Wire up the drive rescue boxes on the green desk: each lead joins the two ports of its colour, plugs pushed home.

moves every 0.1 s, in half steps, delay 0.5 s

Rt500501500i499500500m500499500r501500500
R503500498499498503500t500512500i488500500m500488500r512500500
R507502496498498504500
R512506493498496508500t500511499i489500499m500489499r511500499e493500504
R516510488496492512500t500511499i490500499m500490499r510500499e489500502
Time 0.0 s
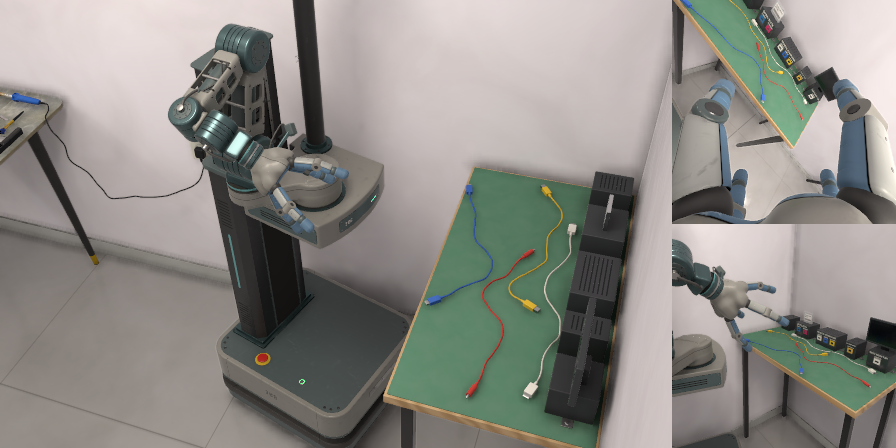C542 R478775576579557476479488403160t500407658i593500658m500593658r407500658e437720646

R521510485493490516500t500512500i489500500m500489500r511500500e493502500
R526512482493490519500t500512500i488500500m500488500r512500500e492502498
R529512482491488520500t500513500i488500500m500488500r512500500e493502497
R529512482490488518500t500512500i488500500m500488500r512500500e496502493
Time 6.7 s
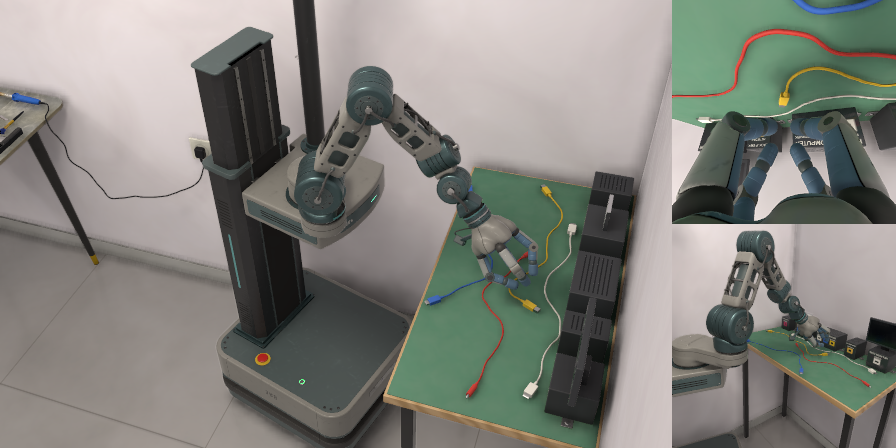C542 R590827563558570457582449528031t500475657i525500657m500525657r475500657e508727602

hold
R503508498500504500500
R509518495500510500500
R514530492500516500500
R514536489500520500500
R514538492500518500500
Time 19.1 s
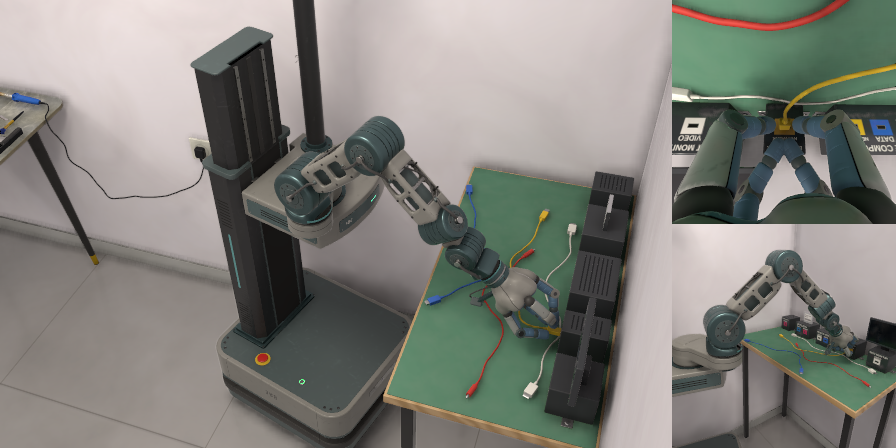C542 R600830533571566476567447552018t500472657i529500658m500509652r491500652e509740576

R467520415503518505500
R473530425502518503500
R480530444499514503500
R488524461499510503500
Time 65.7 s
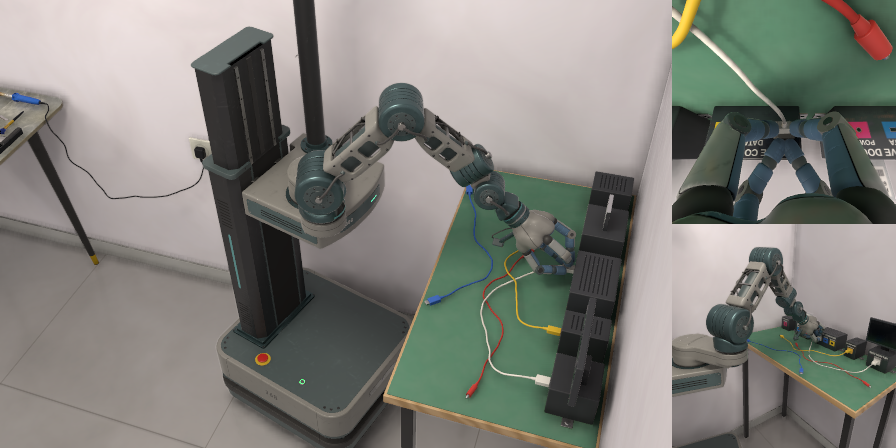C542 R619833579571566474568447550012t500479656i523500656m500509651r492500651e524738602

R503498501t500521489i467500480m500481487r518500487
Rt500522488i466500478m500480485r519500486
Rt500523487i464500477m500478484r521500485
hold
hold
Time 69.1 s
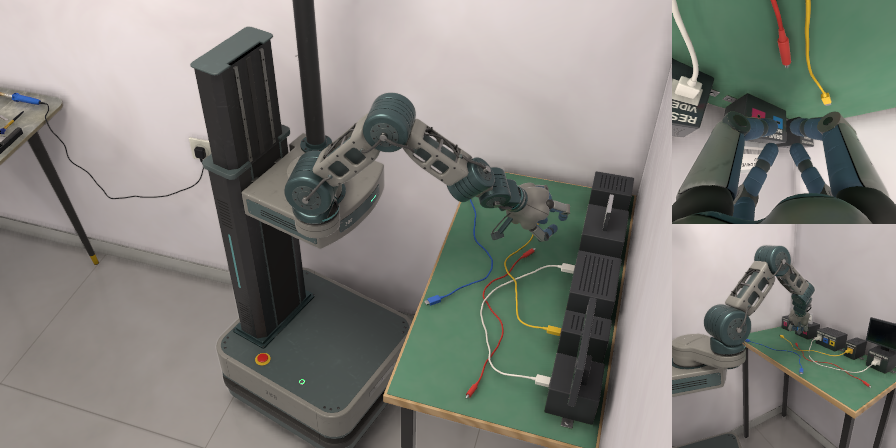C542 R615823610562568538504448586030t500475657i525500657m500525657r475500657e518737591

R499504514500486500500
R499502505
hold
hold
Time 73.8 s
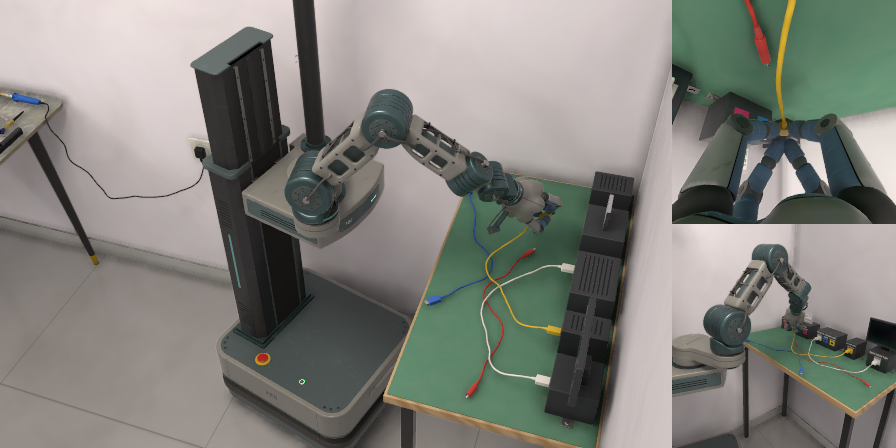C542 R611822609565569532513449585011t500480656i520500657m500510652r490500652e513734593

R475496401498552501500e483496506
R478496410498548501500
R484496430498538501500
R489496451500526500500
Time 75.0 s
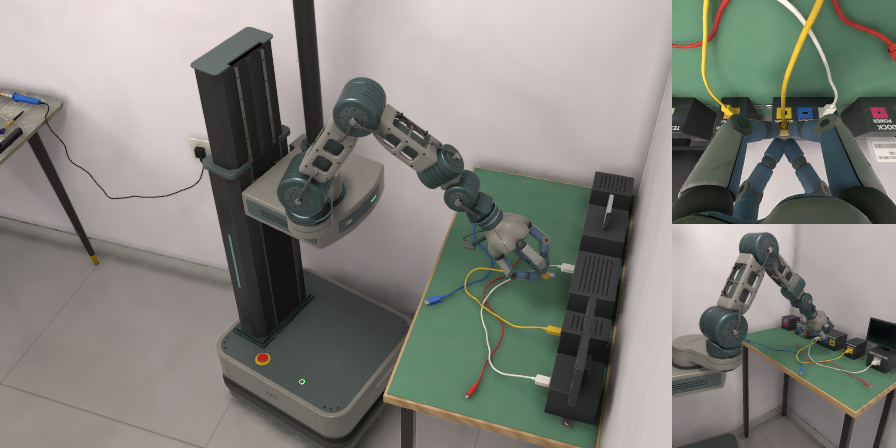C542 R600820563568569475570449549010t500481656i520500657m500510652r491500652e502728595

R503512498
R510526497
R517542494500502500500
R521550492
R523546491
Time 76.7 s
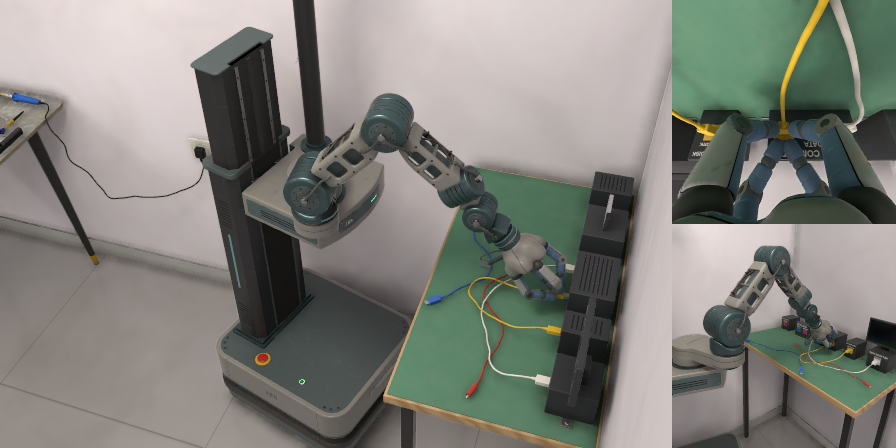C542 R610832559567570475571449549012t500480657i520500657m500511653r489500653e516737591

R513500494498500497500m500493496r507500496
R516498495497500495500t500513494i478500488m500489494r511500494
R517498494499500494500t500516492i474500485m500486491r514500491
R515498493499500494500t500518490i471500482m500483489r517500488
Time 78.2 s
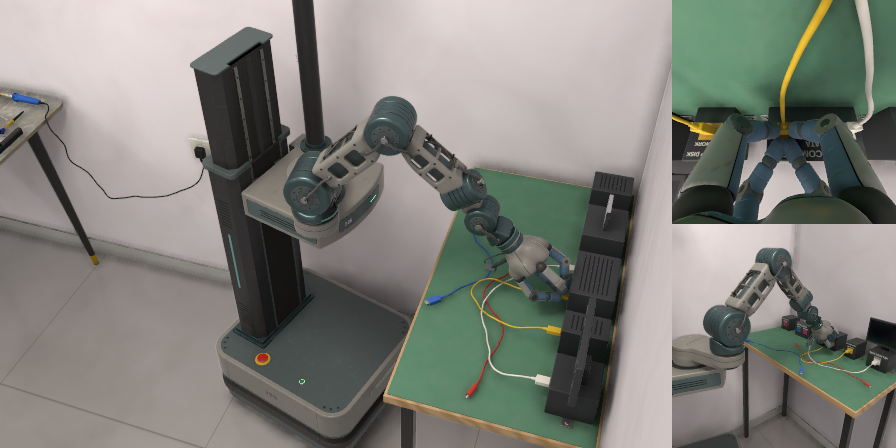C542 R612833558569567474569448550009t500481656i519500656m500509652r492500652e518738591

hold
R500498500
R502498499
R502498499
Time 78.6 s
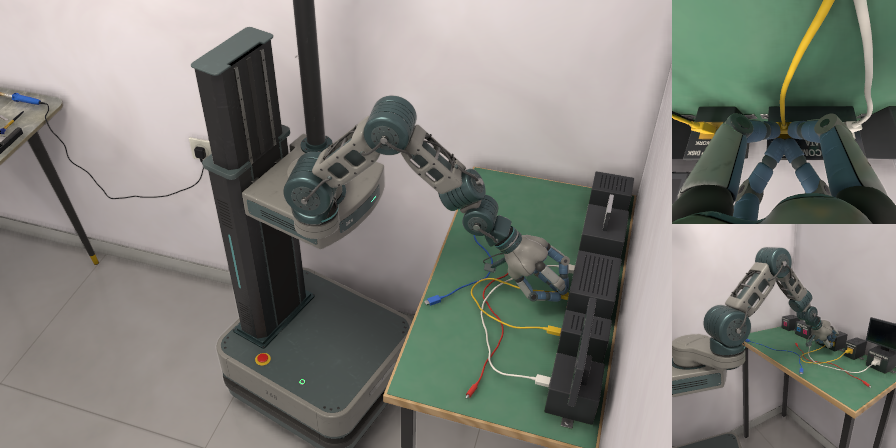C542 R611833559570566474568447550009t500481656i519500656m500509652r492500652e517738591

R502498499
hold
hold
Rt500489500i506500499
R502498499t500489498
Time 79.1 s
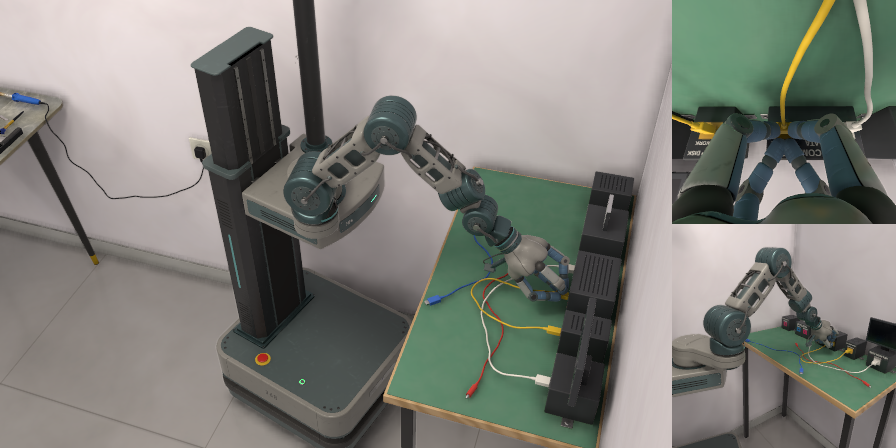C542 R611833559570566474568447550009t500481656i519500656m500509652r492500652e518738591

Ri506500499
Rt500493500i506500499
Rt500500502i506500501
Rt500502503i503500502
hold
Ri499500501
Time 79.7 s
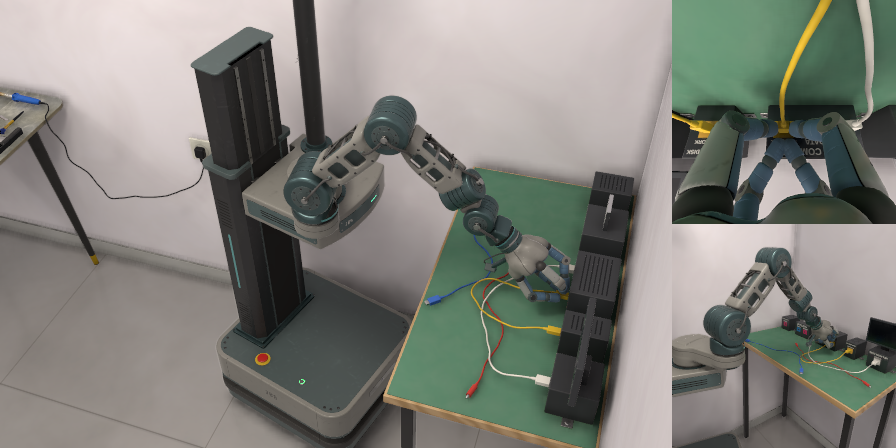C542 R612832558571566474568447550018t500472654i524500655m500509652r492500652e518738591

hold
hold
R495490503500498500500t500504501i496500501m500513506r486500506
R486480508501494502500
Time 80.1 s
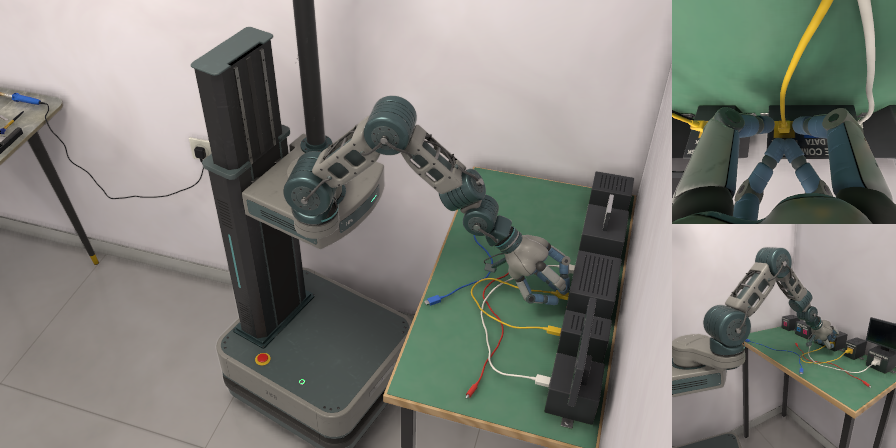C542 R612832558570566474568447550019t500471657i529500656m500509652r492500652e518738591

R481470519501486506500t500505500i496500500m500513505r487500505
R478464530502476511500t500502499i498500499m500505502r495500502
R482468548503464517500t500505498i493500497m500496498r504500498
R484476563504454521500t500502500i497500500m500501500r499500500
R487484576502446522500t500505498i493500497m500494497r506500497
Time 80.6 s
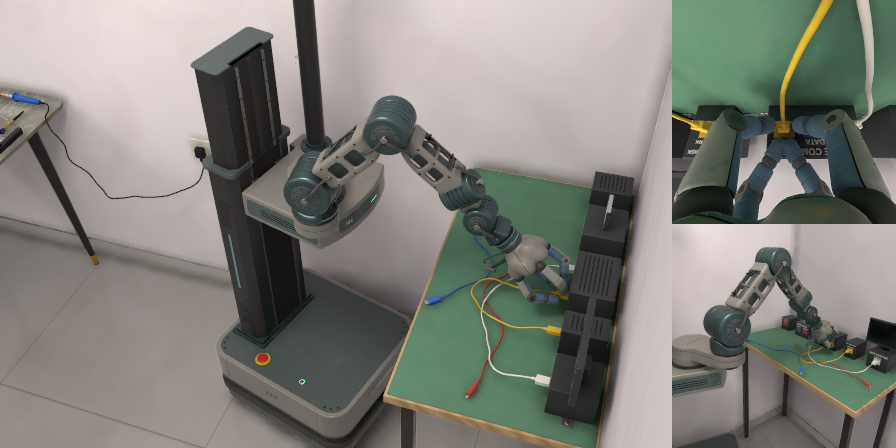C542 R611832559571566474568447550019t500473657i528500657m500510652r490500652e517737591

R488492580500442523500t500509496i487500494m500487494r513500494
R490502583498440524500t500499501i502500501m500503501r497500501
R490508583497442525500t500500501i499500500m500500501r500500501
R489514582493444523500t500494503i507500504m500508504r491500504
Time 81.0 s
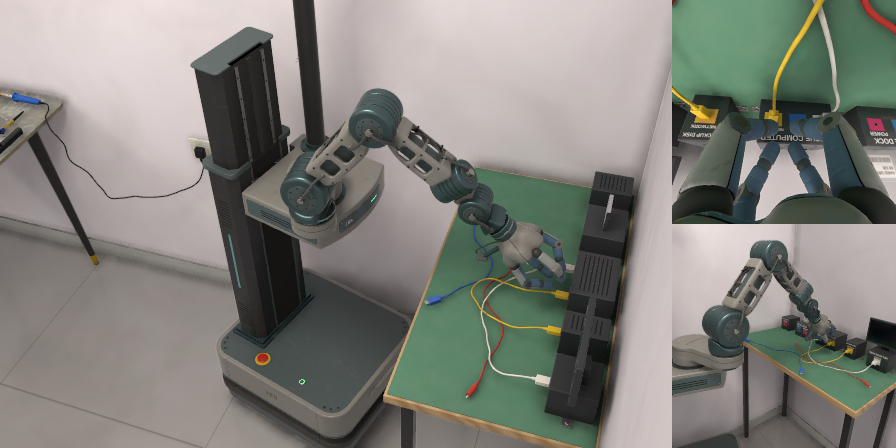C542 R607825567568573489561452563021t500479657i522500656m500519656r481500656e508732590

R489518574492448521500t500497501e537516510
R491518559491460517500
R494514541495472510500r498500501
R497508523497484507500
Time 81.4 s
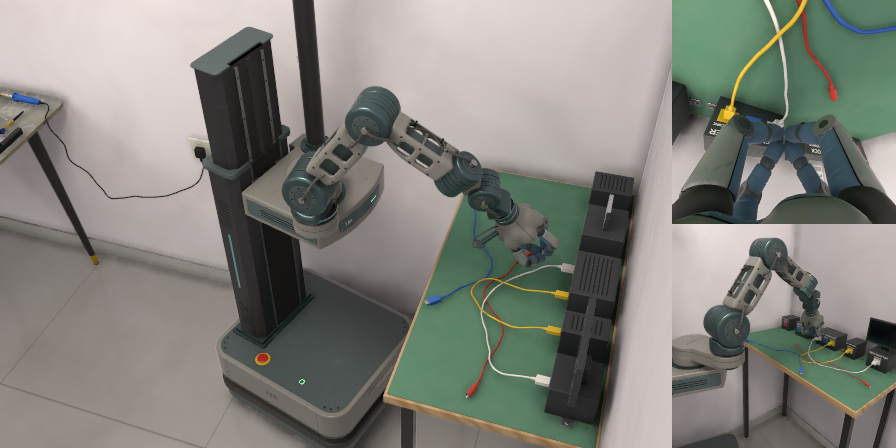C542 R604824583556582512541460582010t500484655i514500653m500513653r487500653e510731590

Rm500501500
R500500500500500500500
hold
hold
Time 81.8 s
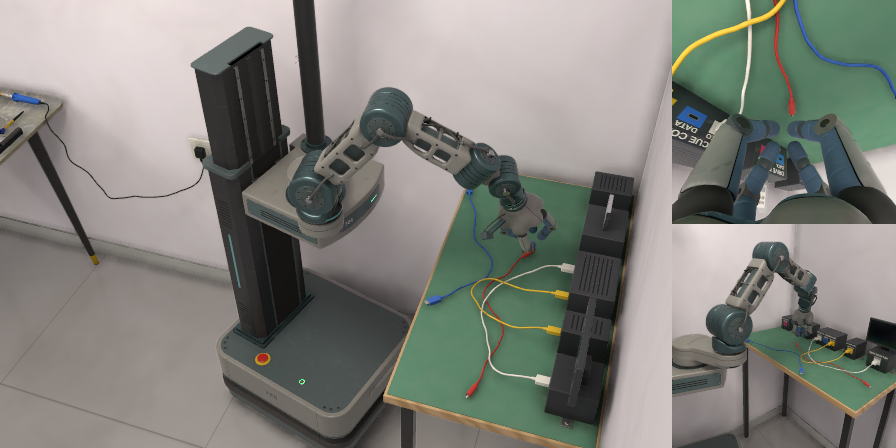C542 R601828599535591524512471595022t500479657i520500657m500520657r479500657e517734593

hold
hold
R500512500500498500500
R503526501500496500500
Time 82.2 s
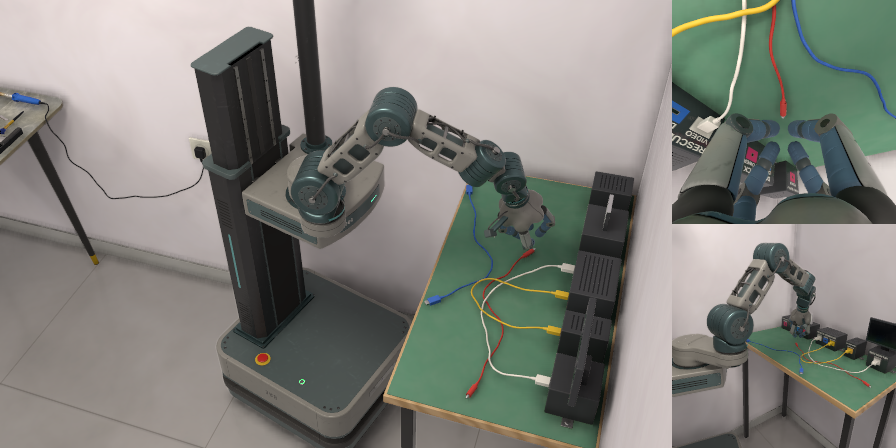C542 R601828601532591524508472596023t500479657i521500657m500521657r478500658e518734594

R505540501500496500500
R507546503500496500500
R505542504500496500500
R504532502
R501522502
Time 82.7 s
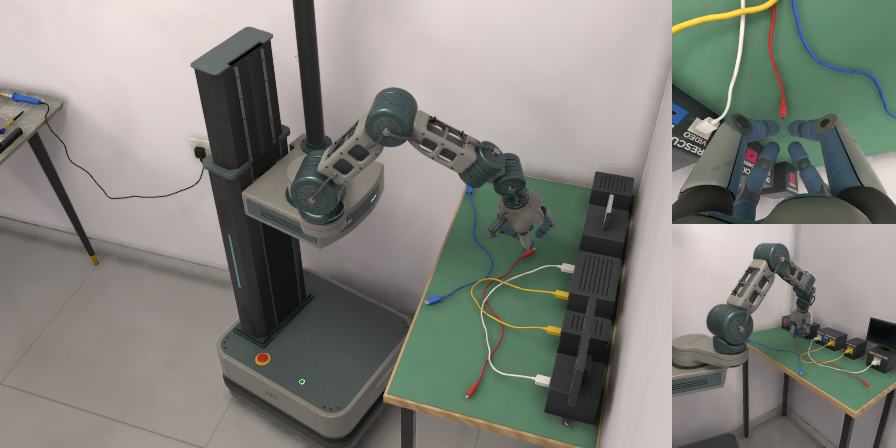C542 R601831601532591525507472596023t500479657i521500657m500521657r478500658e519735593

R501514502
R501506502
hold
R500500500
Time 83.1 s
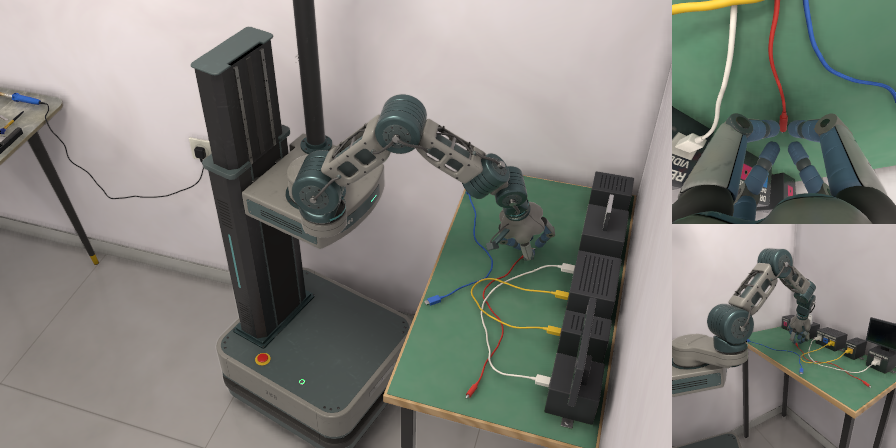C542 R602839602531591526505471596023t500479657i521500657m500521657r478500658e523739593

hold
hold
Rt500505500i496500500m500496500r505500500
hold
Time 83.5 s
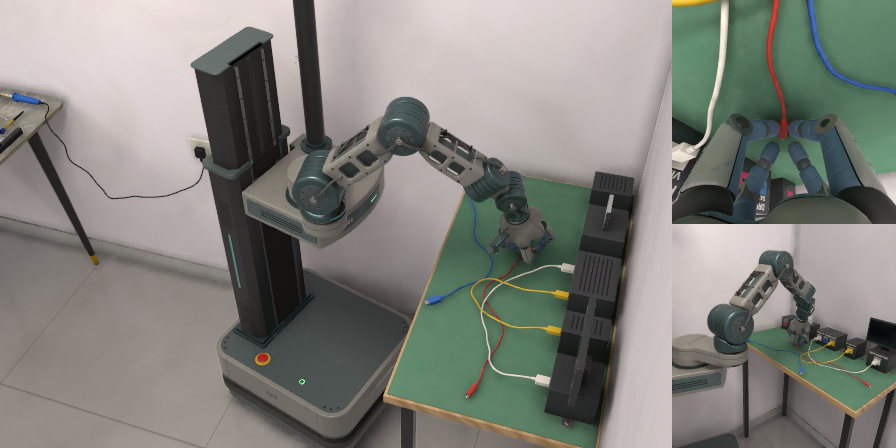C542 R602841602531591526505471596023t500479657i521500657m500521657r478500658e525740592

Rt500505500i495500500m500496500r505500500
Rt500505500i495500500m500496500r505500500
Rt500505500i495500500m500496500r505500500
Rt500506500i494500500m500495500r506500500
Rt500506499i493500499m500495500r506500499
Rt500507499i492500499m500495500r506500500
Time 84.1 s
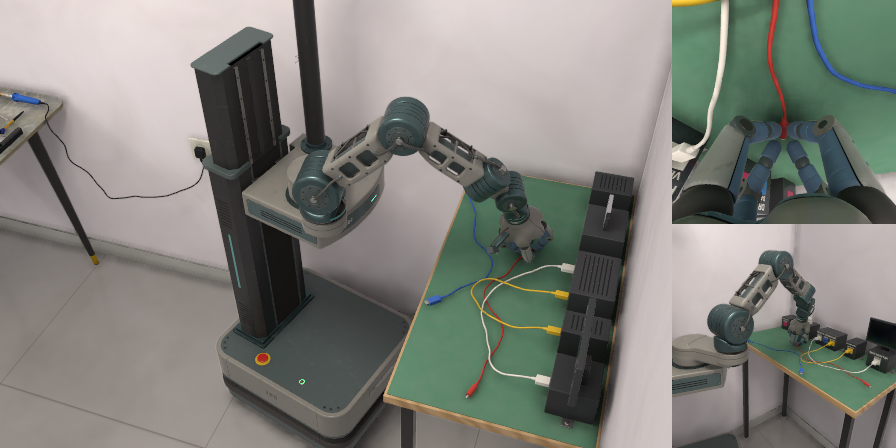C542 R602841602531591526505471596016t500483657i518500657m500518657r482500658e525740592

R500502500t500508498i491500498m500495500r506500499
Ri490500498m500494500
Rt500506498i492500497m500497499
Rt500516491i477500487m500482489r520500489
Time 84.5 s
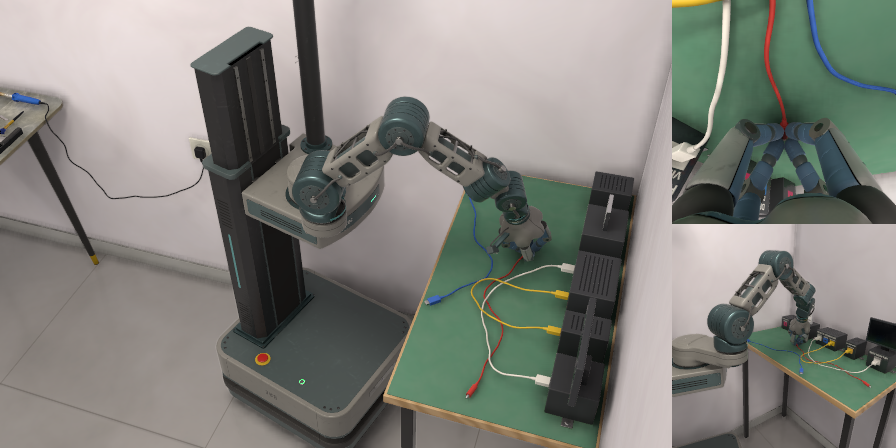C542 R602841602531591526505472596008t500486659i516500659m500513657r488500658e525740592

Rt500526484i463500475m500468477r533500477
Rt500532478i456500465m500461468r541500467
Rm500462469
hold
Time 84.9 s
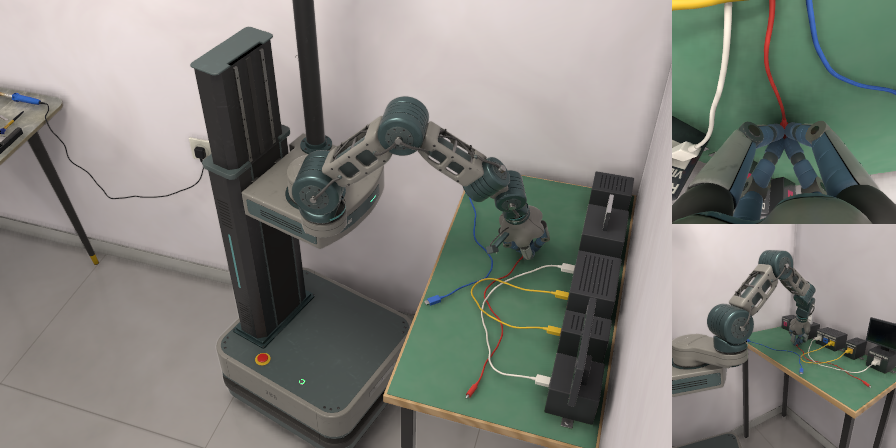C542 R602841602531591526505472596005t500488660i514500661m500511659r489500659e525740592

hold
hold
R501492502
R500478504500502500500
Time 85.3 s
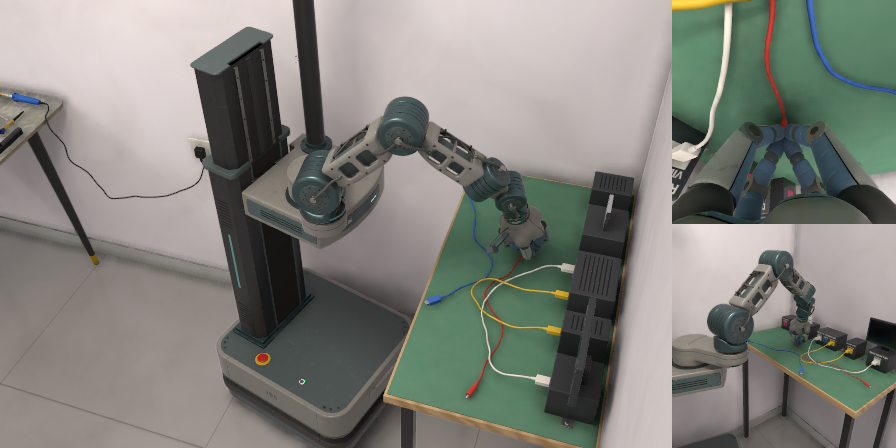C542 R602841602531591526505472596001t500489659i512500660m500509657r492500658e525740592

R503454512500504500500
R503436524502508499500
R508422540502512499500
R509416553500516500500
R512412563500518500500
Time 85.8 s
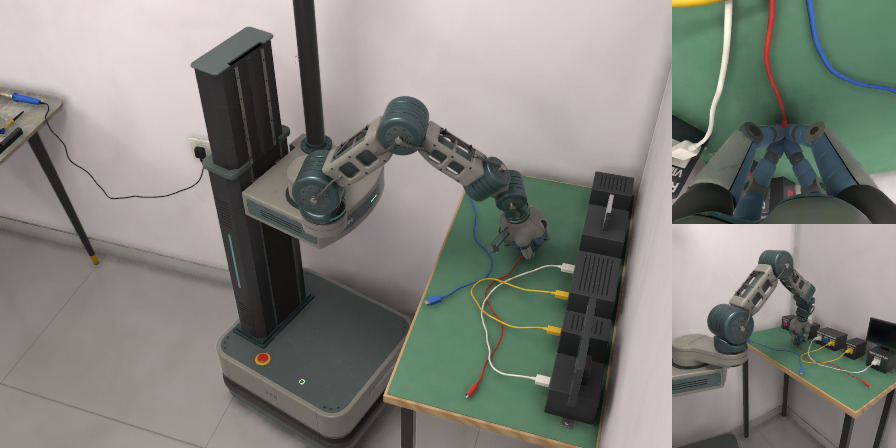C542 R603839602531591525505472596001t500489659i512500660m500509657r492500658e524739593

R512410565502518499500
R513408564502518499500
R513408567500518500500
R513410567500518500500
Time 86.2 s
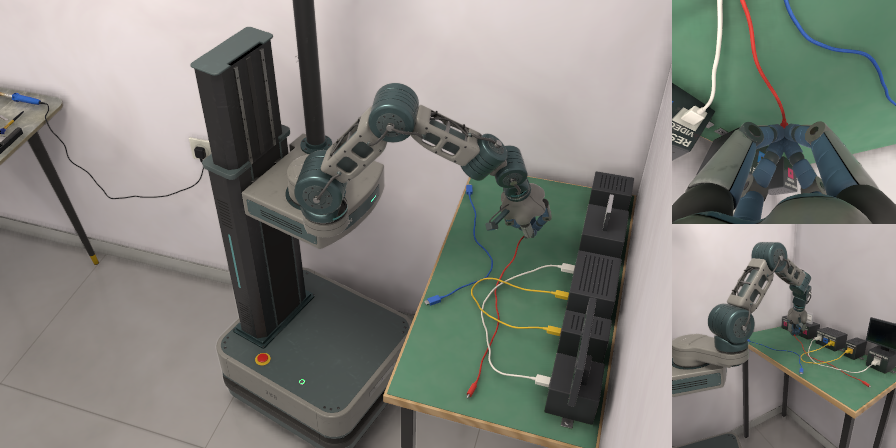C542 R604824610534591523513471595001t500489659i512500660m500509657r492500658e518732598

R513410567499520498500
R513408567501520497500
R513408567502518499500
R512410565500518500500
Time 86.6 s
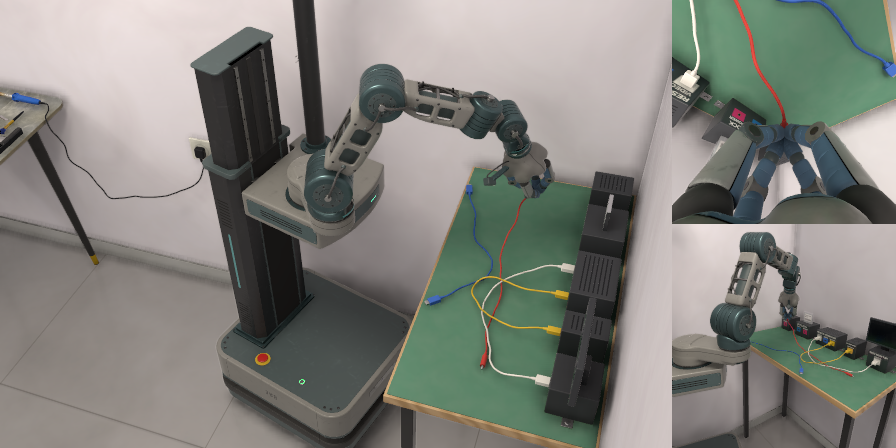C542 R606804624538591519526470592001t500489659i512500660m500509657r492500658e513726606

R513410564499520498500
R514410566499520498500
R515412563499518498500
R518424552500516500500
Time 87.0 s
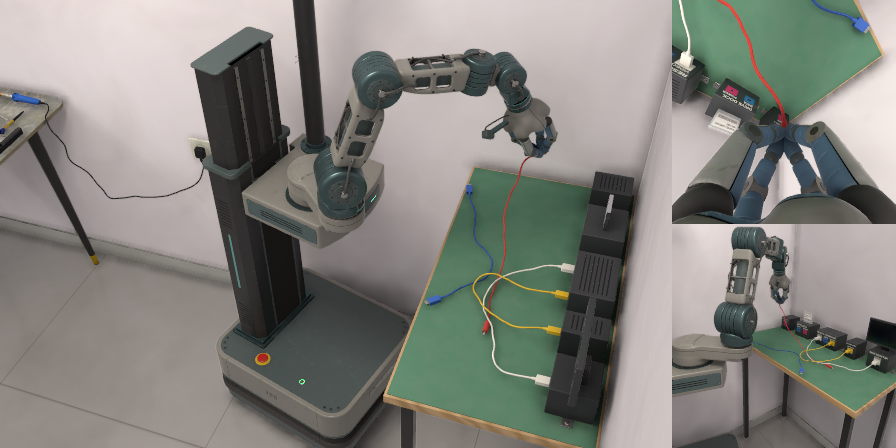C542 R609785638541590514538469587001t500489659i512500660m500509657r492500658e512723613

R522438540499516498500e553504580
R532454525499516498500
R548474510499516498500
R560502494497518499500
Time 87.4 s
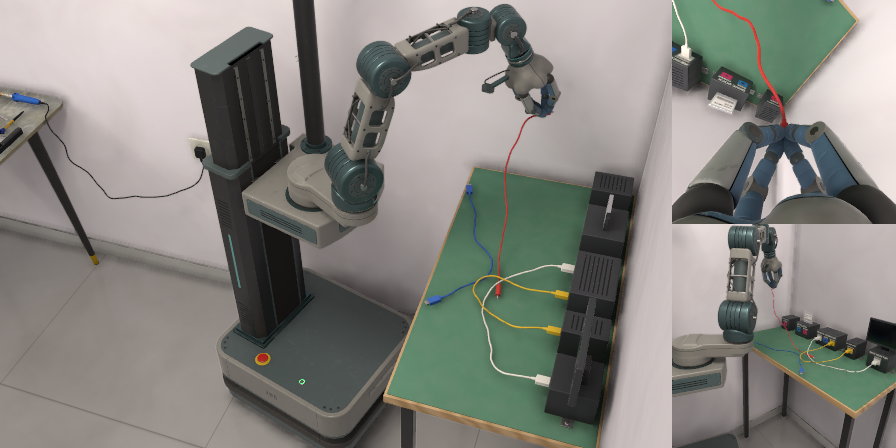C542 R612765651543590508550469581001t500489659i512500660m500509657r492500658e518722623

R556542485497520499500
R545574482496520498500
R535596481498520497500
R529608490499520498500
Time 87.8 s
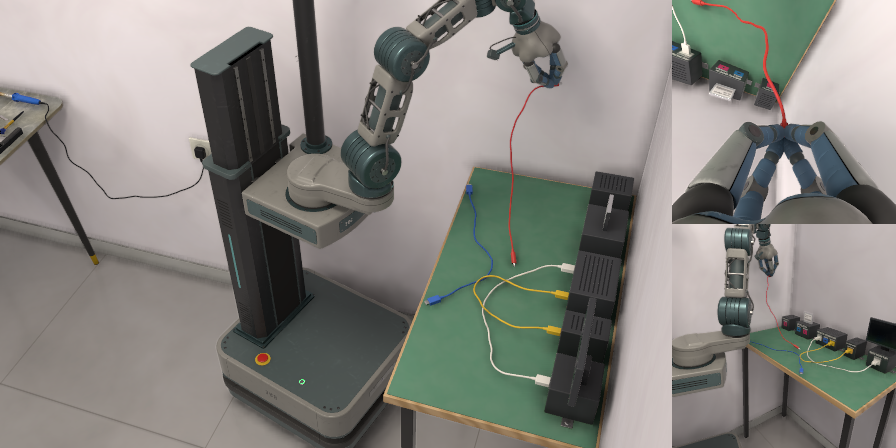C542 R617755657544590505558468575001t500489659i512500660m500509657r492500658e526722635

R525614494499518498500
R526612493501518497500
R525612492501518497500
R525612492501518497500
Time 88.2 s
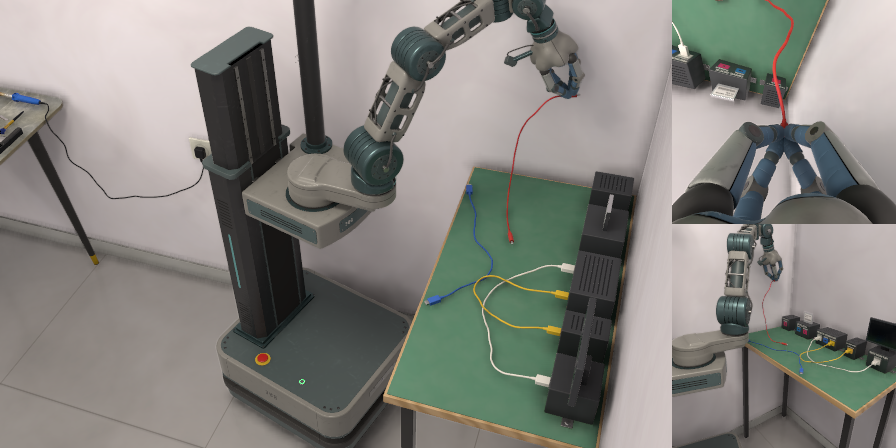C542 R628765654545589497568468567001t500489659i512500660m500509657r492500658e535726641

R524608493501518497500
R520596490501516497500
R515574493500510500500
R510548497500506500500
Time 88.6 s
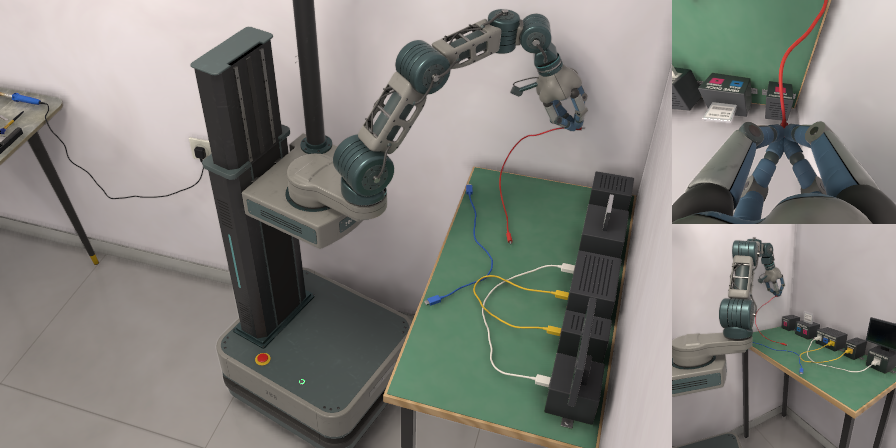C542 R633788653545589490576468556001t500489659i512500660m500509657r492500658e538732637

R503522498
hold
hold
hold
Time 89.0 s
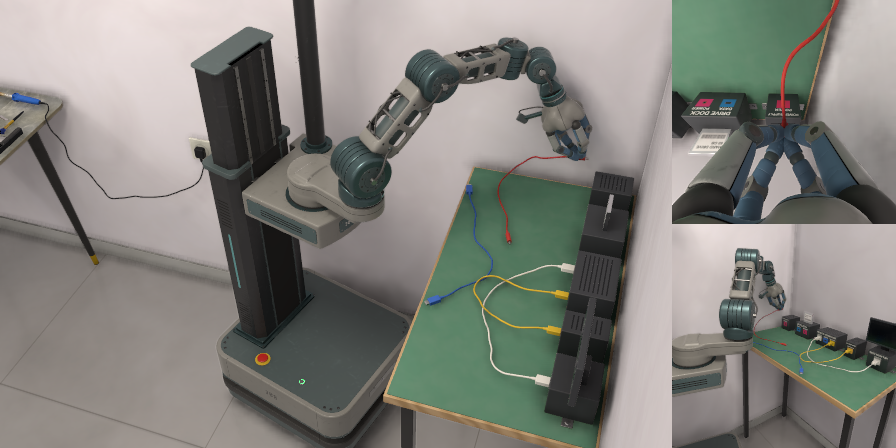C542 R638809651544588484582467546001t500489659i512500660m500509657r492500658e543739639

hold
hold
hold
R500512500
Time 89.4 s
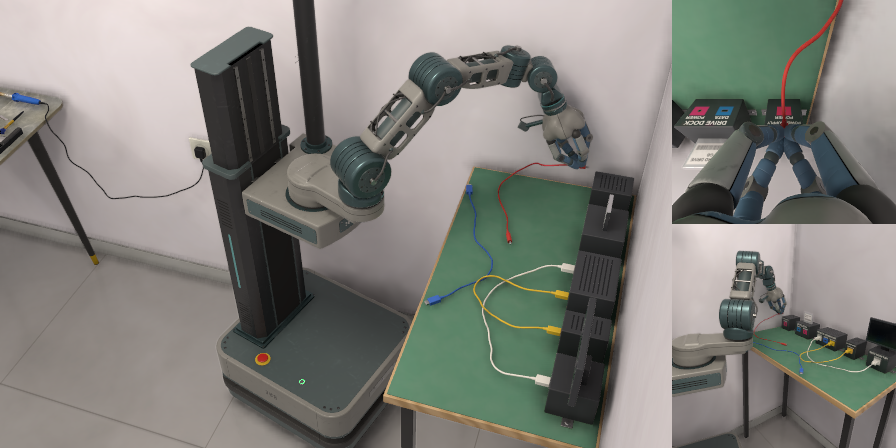C542 R639813651544588484583467545001t500489659i512500660m500509657r492500658e545742639

R500526500501502502500
R500546500502502503500
R499558498502502503500
R501562497500502504500
